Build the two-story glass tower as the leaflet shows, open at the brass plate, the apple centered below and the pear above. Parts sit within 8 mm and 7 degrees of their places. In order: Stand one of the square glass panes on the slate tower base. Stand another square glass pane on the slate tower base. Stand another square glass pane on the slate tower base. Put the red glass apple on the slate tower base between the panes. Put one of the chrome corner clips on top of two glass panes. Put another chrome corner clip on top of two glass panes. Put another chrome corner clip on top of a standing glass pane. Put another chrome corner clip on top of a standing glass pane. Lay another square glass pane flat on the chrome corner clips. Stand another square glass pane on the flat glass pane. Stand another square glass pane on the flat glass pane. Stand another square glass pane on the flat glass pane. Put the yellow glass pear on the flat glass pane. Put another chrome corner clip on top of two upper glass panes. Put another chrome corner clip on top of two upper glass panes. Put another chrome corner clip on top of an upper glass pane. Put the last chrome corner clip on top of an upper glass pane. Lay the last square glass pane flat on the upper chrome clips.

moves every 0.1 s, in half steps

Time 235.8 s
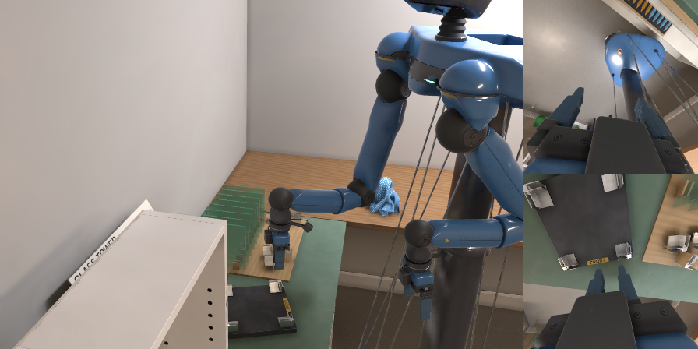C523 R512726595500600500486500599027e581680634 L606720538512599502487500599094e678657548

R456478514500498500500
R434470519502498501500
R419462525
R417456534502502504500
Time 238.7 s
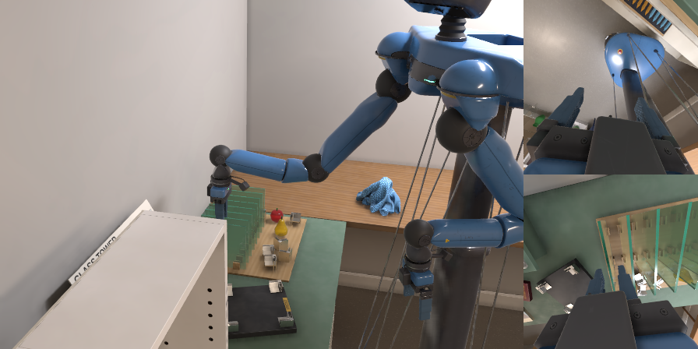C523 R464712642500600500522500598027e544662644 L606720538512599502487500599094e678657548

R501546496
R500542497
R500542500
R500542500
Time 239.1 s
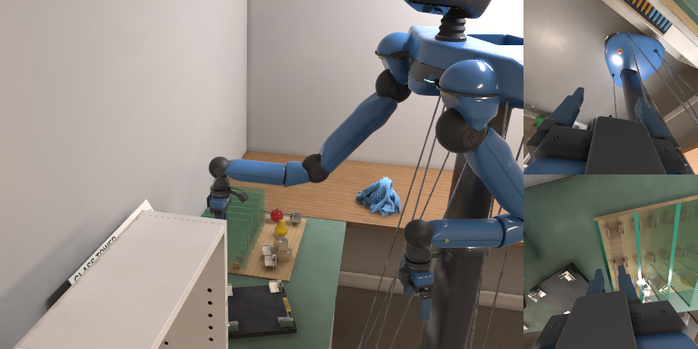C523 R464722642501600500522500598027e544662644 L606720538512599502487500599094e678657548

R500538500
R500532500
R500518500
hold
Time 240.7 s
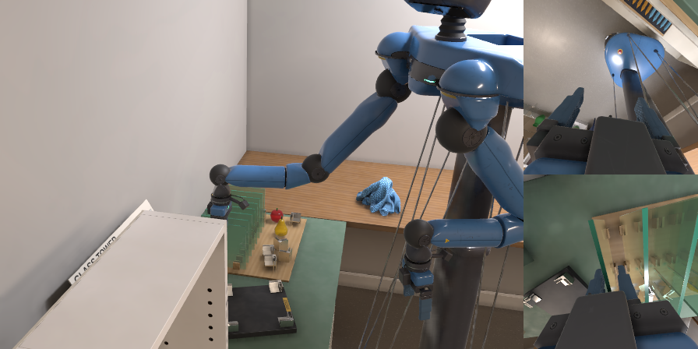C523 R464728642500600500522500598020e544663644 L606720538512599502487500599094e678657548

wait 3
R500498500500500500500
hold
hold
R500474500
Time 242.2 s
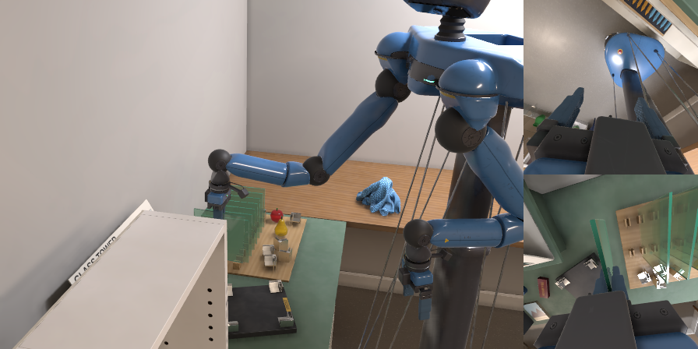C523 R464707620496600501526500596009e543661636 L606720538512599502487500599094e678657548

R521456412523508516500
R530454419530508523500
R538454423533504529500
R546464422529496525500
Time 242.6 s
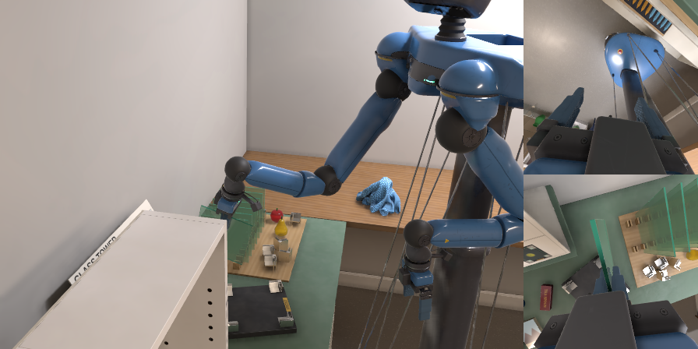C523 R471697602479594525532483593009e551664623 L606720538512599502487500599094e678657548

R553478420522490520500
R553498417511482509500
R552518414501474498500
R551532413493472489500
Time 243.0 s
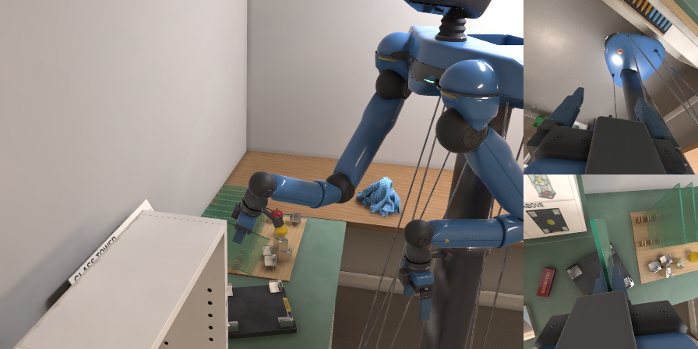C523 R482699583470592527518478596009e560667615 L606720538512599502487500599094e678657548

R555540411486470482500
R558542413481470475500
R560542417478472473500
R554536428480476474500
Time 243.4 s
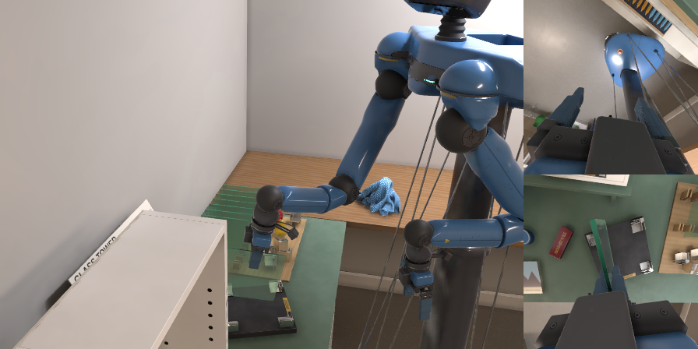C523 R495708564485599508493491599009e562667612 L606720538512599502487500599094e678657548

R546530442483480479500
R531532463488486486500
R515534484493494492500
R505522497
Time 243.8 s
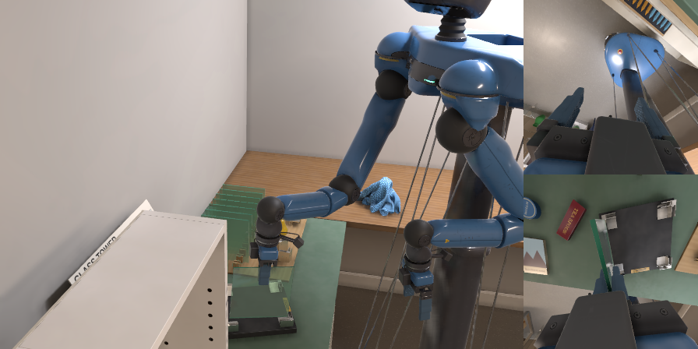C523 R500716557493600499485500599009e563666611 L606720538512599502487500599094e678657548

hold
hold
hold
R500498500
R498500499
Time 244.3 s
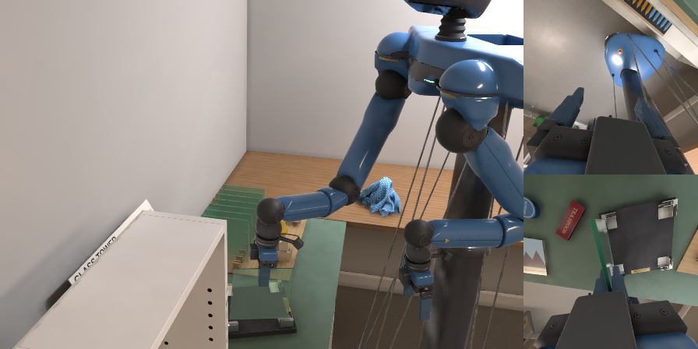C523 R500717557493600499485500599009e563666611 L606720538512599502487500599094e678657548

R498504499
R500506500
R500508500
R502508501
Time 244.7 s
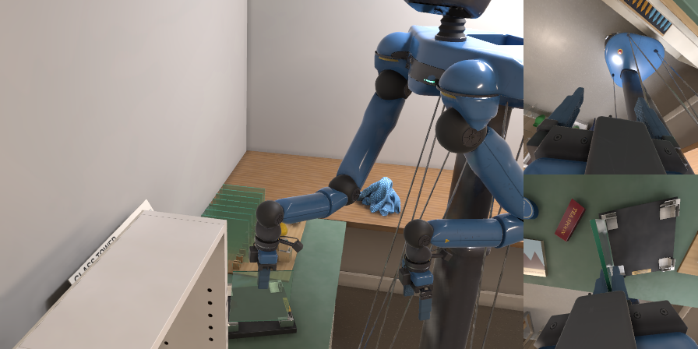C523 R500719556493600499485500599009e563666611 L606720538512599502487500599094e678657548

R502508501
R502508501
R506504502
R507504501
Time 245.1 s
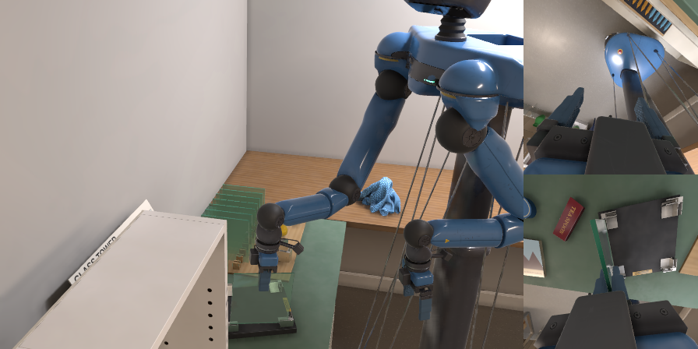C523 R501721557493600499485500599009e563667611 L606720538512599502487500599094e678657548

R503506500501500498500
R497506500
R497506500501500496500
R494504501502500494500
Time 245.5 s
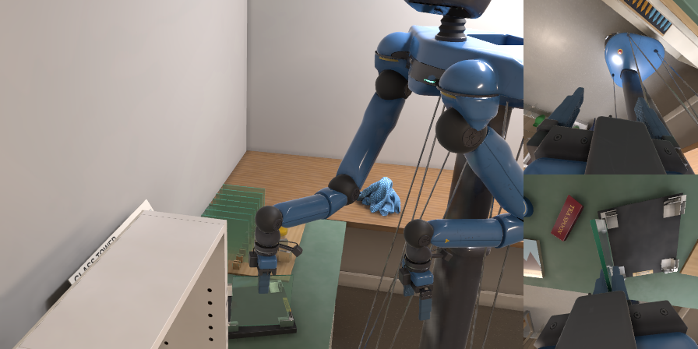C523 R500723556495600500485500599009e562666611 L606720538512599502487500599094e678657548

R494504501502500494500
R494504501501500496500
R496504499501500496500
R496504499501500496500
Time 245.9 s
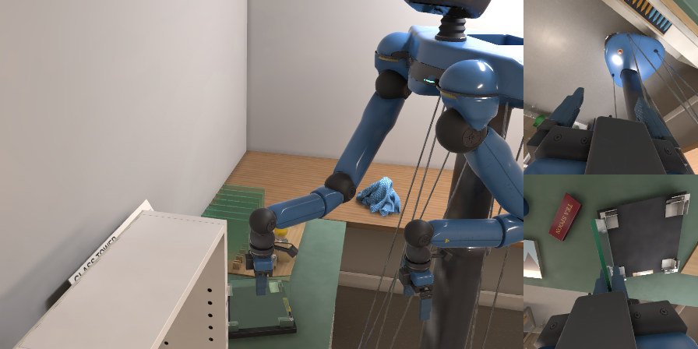C523 R499724556500600500485500599009e559664609 L606720538512599502487500599094e678657548

hold
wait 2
R500502500500500500518
R500500500
hold
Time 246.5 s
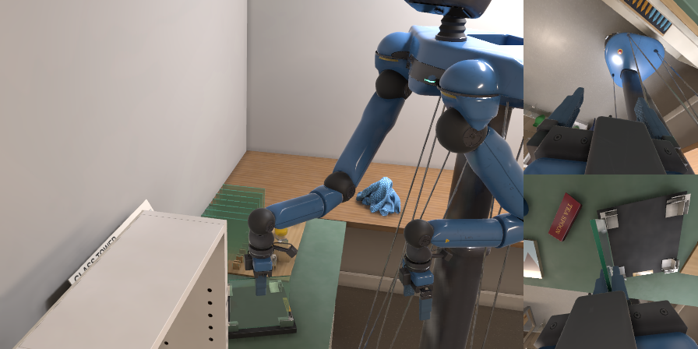C523 R498724556500600500485500599013e558663609 L606720538512599502487500599094e678657548

R500498500
hold
hold
hold
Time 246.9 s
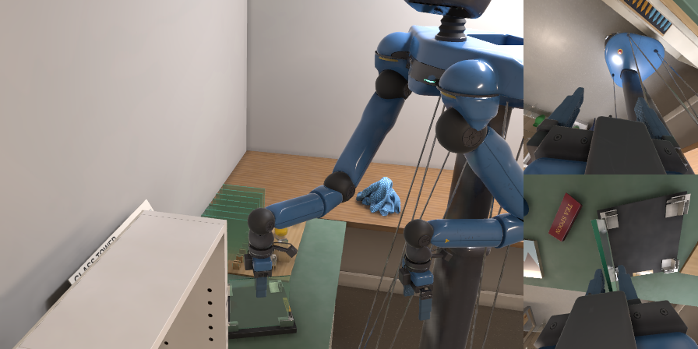C523 R498724556500600500485500599027e558663609 L606720538512599502487500599094e678657548

hold
hold
R499474502
R499446502
R499426502
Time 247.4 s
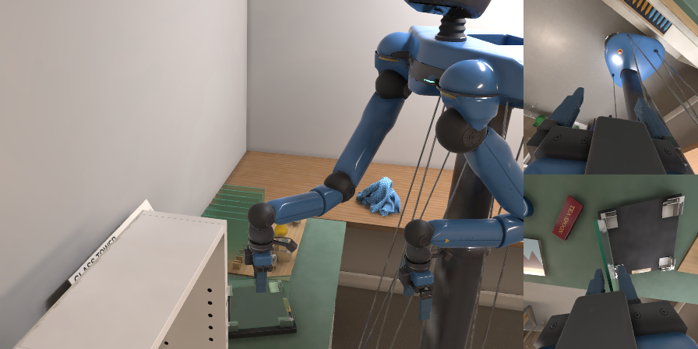C523 R498718556500600500485500599027e558663609 L606720538512599502487500599094e678657548

R496422502
R481434511498506499500
R461450523497510498500
R441462540496516499500
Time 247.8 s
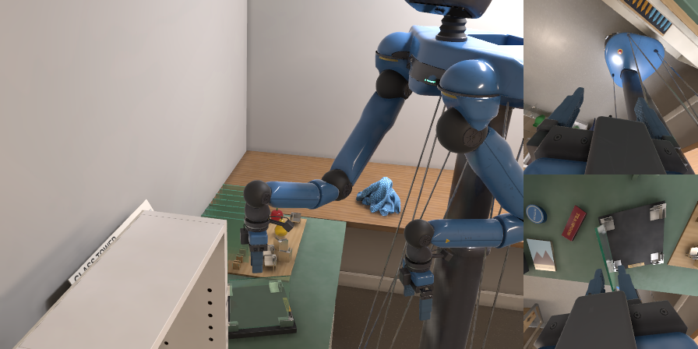C523 R494704559501600498489502599027e555661609 L606720538512599502487500599094e678657548

R427470557494522501500
R428476573496526505500
R435482586499530507500
R446490595503530510500
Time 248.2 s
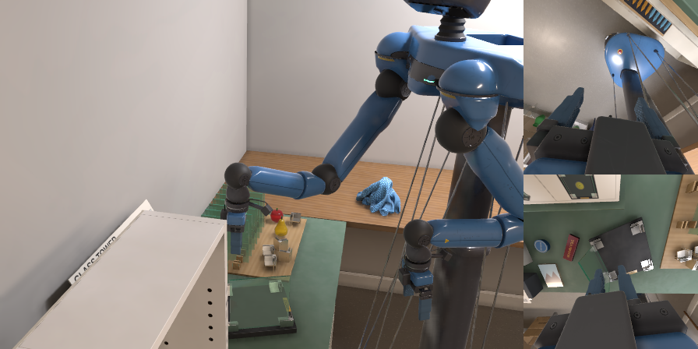C523 R479698575497600496508504600027e548659615 L606720538512599502487500599094e678657548

R455496599505526509500
R463502603505524509500
R469506605507522508500
R476510608508518506500
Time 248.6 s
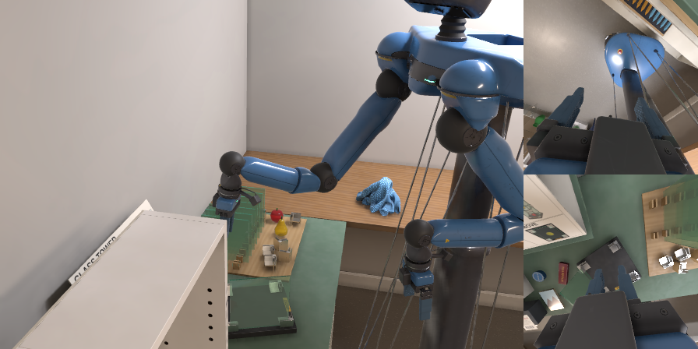C523 R470698598491600501527502596027e547662625 L606720538512599502487500599094e678657548

R480514609508512503500
R485518607506508499500
R489518605504504498500
R493520606504500495500
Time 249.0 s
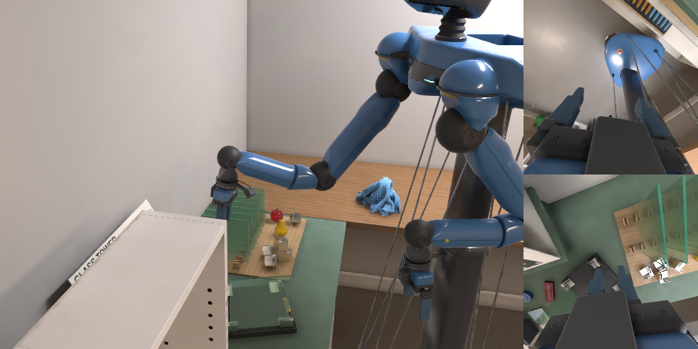C523 R467702622490599505533498594027e548665635 L606720538512599502487500599094e678657548

R494524605501494493500
R495526603497488490500
R499524596495486491500
R500520578493488492500
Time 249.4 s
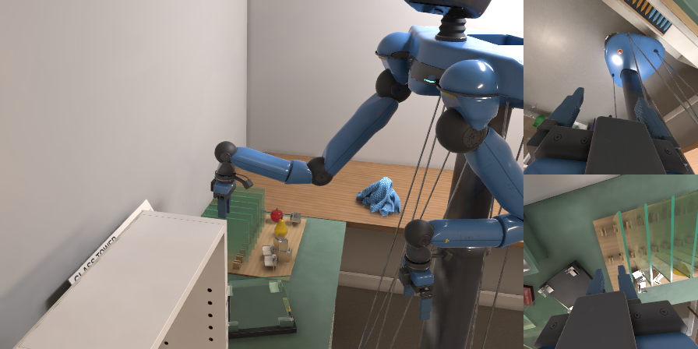C523 R466708645497600503526498597027e547665645 L606720538512599502487500599094e678657548

R500514556493490492500
R501506528
hold
hold
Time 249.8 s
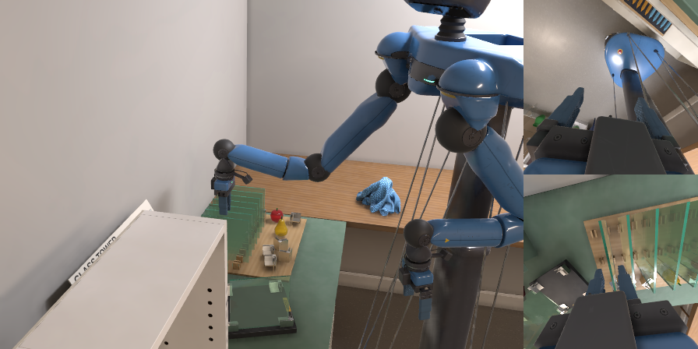C523 R467710653500600500522500598027e545664649 L606720538512599502487500599094e678657548

hold
hold
hold
R499520502500498500500
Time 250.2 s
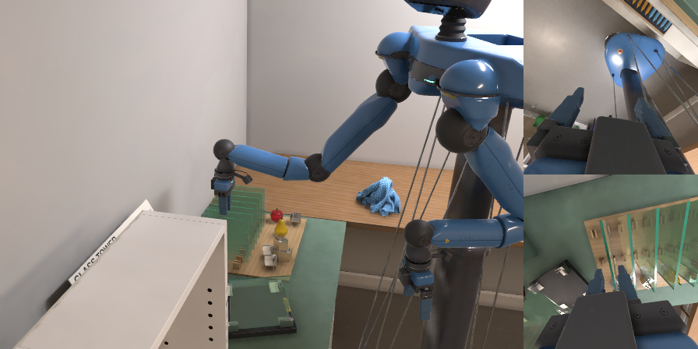C523 R467710652500600500522500598027e545664649 L606720538512599502487500599094e678657548

R499538502
R500544500
R498542499
R500542500
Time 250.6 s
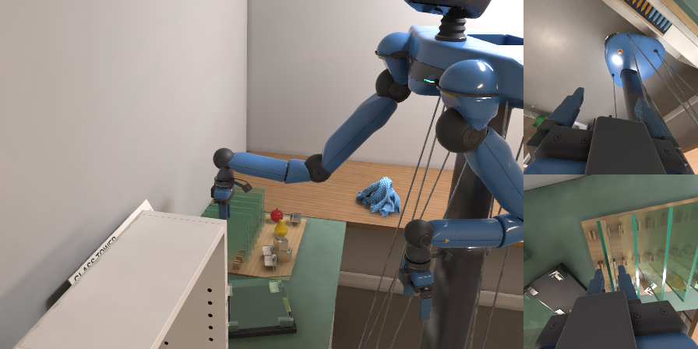C523 R466719653500600500521500598027e546664649 L606720538512599502487500599094e678657548

R500540500
R500538500
R500532500
R500518500
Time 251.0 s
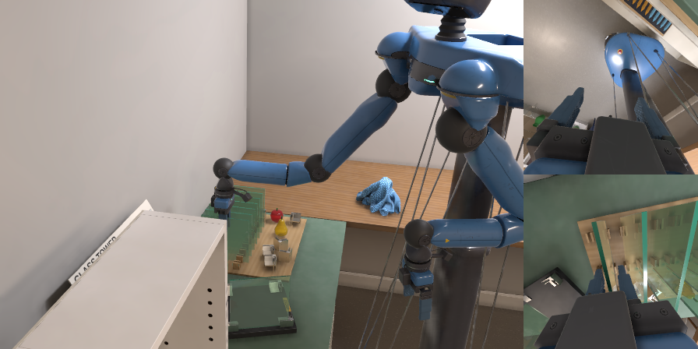C523 R466727653500600500521500598027e546664649 L606720538512599502487500599094e678657548

R500506500
hold
hold
R500498500500500500473
hold
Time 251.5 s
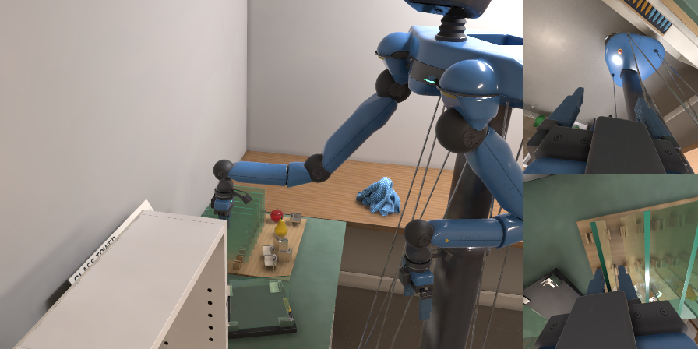C523 R466728653500600500521500598027e546664649 L606720538512599502487500599094e678657548

hold
hold
hold
hold
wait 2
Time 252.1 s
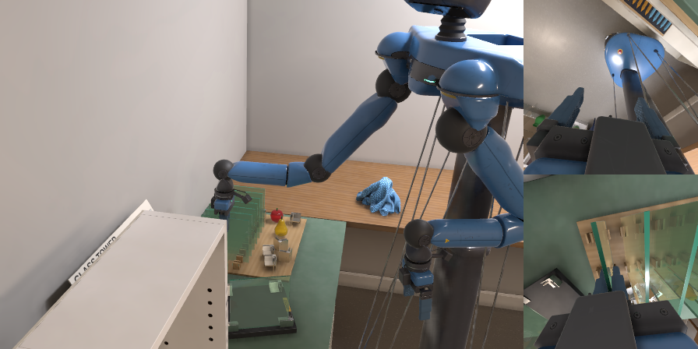C523 R466728652500600500521500598009e546664649 L606720538512599502487500599094e678657548

R500474500
R501446498
R496430492500504500500
R492430481500510500500
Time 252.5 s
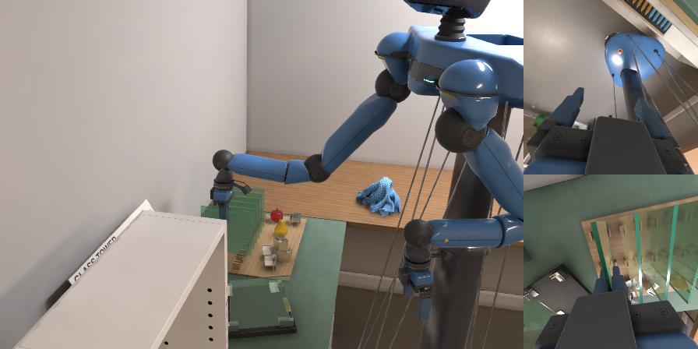C523 R466717651500600500523500597009e546664648 L606720538512599502487500599094e678657548

R481438457497520500500
R472450432496532499500
R475460412498542496500
R485468402499548494500
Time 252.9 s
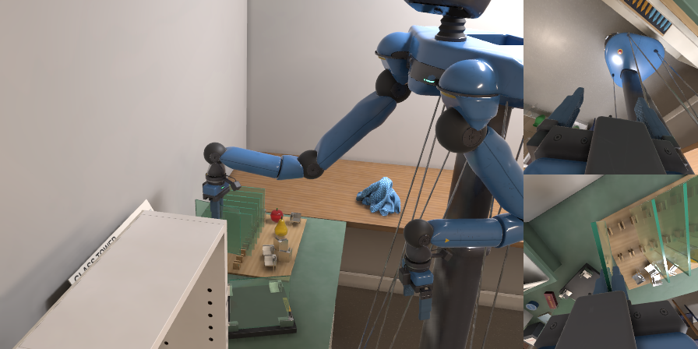C523 R460707635502600498548501587009e539659643 L606720538512599502487500599094e678657548

R501478402499552494500
R514486404502554494500
R528496410505552494500
R535506413505552494500
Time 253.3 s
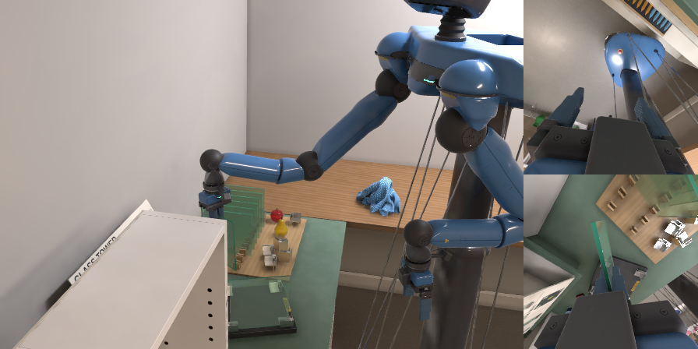C523 R464706614506600499579496561009e538656633 L606720538512599502487500599094e678657548

R541518412507552495500
R542522408507552498500
R534522402502548501500
R522518400498540503500
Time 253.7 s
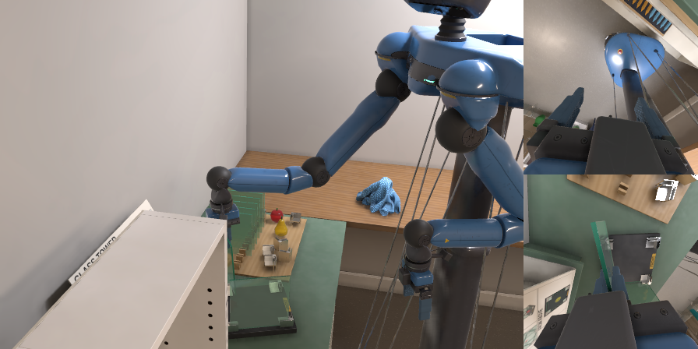C523 R471711593507600499596494527009e541657624 L606720538512599502487500599094e678657548

R505510410492528507500
R491504424491518508500
R490514451492510507500
R494524478
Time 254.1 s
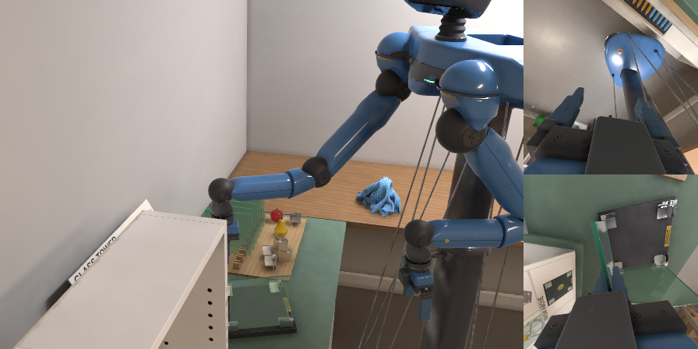C523 R470715579502600494599499515009e541654617 L606720538512599502487500599094e678657548

R498516493
R498502499499500502500
hold
hold
